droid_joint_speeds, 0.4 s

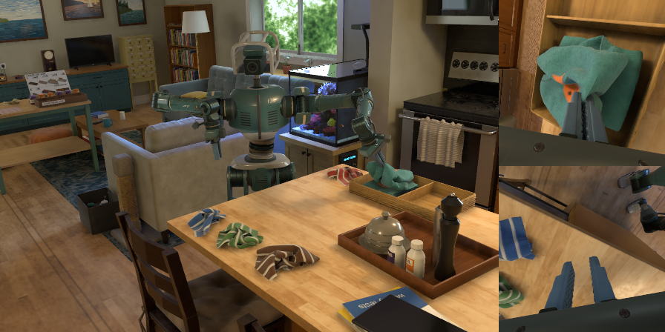R joints 115 43 -104 97 111 -85 -24, 475 -182 204, 3 10 -99, -97 24 -1, 22. L joints 110 52 -120 74 81 -100 -130, 498 494 145, -18 48 -86, 50 -70 -50, 4. Torso joints 457. Base. Camera 2424 -38 843, -94 -1 -33, 1 100 -5

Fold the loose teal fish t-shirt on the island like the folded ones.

[0.00, 0.00, 0.00, 0.00, 0.00, 0.00, 0.00, 0.80, -0.21, -0.23, -0.02, -0.15, -0.03, 0.02, 0.09, 1.00, 0.000, 0.000, 0.000, 0.000]
